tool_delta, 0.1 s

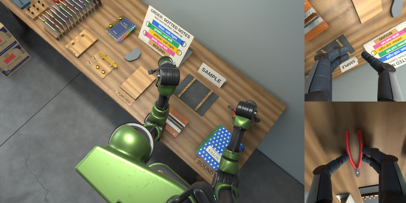R 466 1320 404, -2 100 -1, -76 -2 -65, 29, tips 0 -23 143, 12 24 145, -12 23 146. L 65 1108 564, 10 96 25, -24 -23 94, 29, tips 0 24 145, 12 -23 146, -12 -23 147. Base. Camera 1336, -1 94 35, 100 1 0

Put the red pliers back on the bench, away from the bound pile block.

R500500500500500500485t500518494i500484496m500480493 L500500500500500500501t500500500i500500500m500500500 B500500500
